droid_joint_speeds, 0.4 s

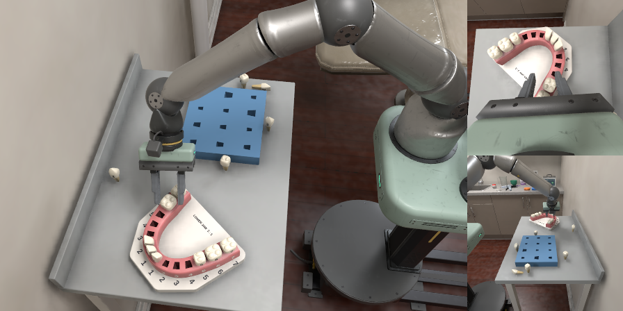R joints -18 46 -8 80 48 59 71, 623 268 103, -5 56 -82, 100 9 0, 40. Torso joints 541. Base. Camera 428 694 904, 7 -57 -82, -99 -13 0

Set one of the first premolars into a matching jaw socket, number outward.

[0.28, -0.48, -0.01, 0.87, 0.24, -0.31, -0.34, 0.64, 0.000, 0.000, 0.000, 0.000]
